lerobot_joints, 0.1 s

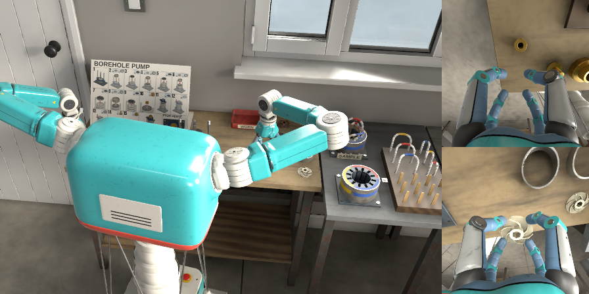R joints 87 79 -82 118 -83 78 14, 419 -305 105, 1 1 -100, -73 -68 -2, 49, tips 0 -29 122, 32 0 123, 0 34 122, -31 0 123. L joints 81 109 -96 138 -91 64 6, 287 418 60, -1 0 -100, 79 -62 0, 42, tips 0 28 123, 27 0 123, 0 -28 123, -27 0 123. Torso joints 323. Camera -933 -469 1247, 74 18 -65, 25 -97 2
{"right_j1.pos": 86.8, "right_j2.pos": 79.0, "right_j3.pos": -81.8, "right_j4.pos": 118.2, "right_j5.pos": -83.5, "right_j6.pos": 77.6, "right_j7.pos": 13.8, "right_grip.pos": 39, "right_thumb_x.pos": 0.0, "right_thumb_y.pos": -28.8, "right_thumb_z.pos": 122.3, "right_index_x.pos": 31.7, "right_index_y.pos": 0.0, "right_index_z.pos": 122.5, "right_middle_x.pos": 0.0, "right_middle_y.pos": 33.9, "right_middle_z.pos": 122.3, "right_ring_x.pos": -30.8, "right_ring_y.pos": 0.0, "right_ring_z.pos": 122.7, "left_j1.pos": 81.2, "left_j2.pos": 109.4, "left_j3.pos": -96.0, "left_j4.pos": 137.6, "left_j5.pos": -91.3, "left_j6.pos": 64.5, "left_j7.pos": 5.9, "left_grip.pos": 33, "left_thumb_x.pos": 0.0, "left_thumb_y.pos": 28.0, "left_thumb_z.pos": 123.0, "left_index_x.pos": 27.3, "left_index_y.pos": 0.0, "left_index_z.pos": 123.3, "left_middle_x.pos": 0.0, "left_middle_y.pos": -27.5, "left_middle_z.pos": 123.3, "left_ring_x.pos": -27.3, "left_ring_y.pos": 0.0, "left_ring_z.pos": 123.3, "t1.pos": 323.0}

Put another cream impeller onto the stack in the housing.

{"right_j1.pos": 92.4, "right_j2.pos": 72.8, "right_j3.pos": -79.5, "right_j4.pos": 118.0, "right_j5.pos": -79.6, "right_j6.pos": 82.0, "right_j7.pos": 17.5, "right_grip.pos": 27, "right_thumb_x.pos": 0.0, "right_thumb_y.pos": -18.8, "right_thumb_z.pos": 119.3, "right_index_x.pos": 15.6, "right_index_y.pos": -1.0, "right_index_z.pos": 117.5, "right_middle_x.pos": 0.0, "right_middle_y.pos": 20.7, "right_middle_z.pos": 119.3, "right_ring_x.pos": -14.8, "right_ring_y.pos": -1.0, "right_ring_z.pos": 117.7, "left_j1.pos": 81.2, "left_j2.pos": 109.4, "left_j3.pos": -96.0, "left_j4.pos": 137.6, "left_j5.pos": -91.2, "left_j6.pos": 64.5, "left_j7.pos": 5.9, "left_grip.pos": 34, "left_thumb_x.pos": 0.0, "left_thumb_y.pos": 27.7, "left_thumb_z.pos": 122.3, "left_index_x.pos": 27.7, "left_index_y.pos": 0.0, "left_index_z.pos": 123.4, "left_middle_x.pos": 0.0, "left_middle_y.pos": -27.9, "left_middle_z.pos": 123.4, "left_ring_x.pos": -27.7, "left_ring_y.pos": 0.0, "left_ring_z.pos": 123.4, "t1.pos": 322.9}
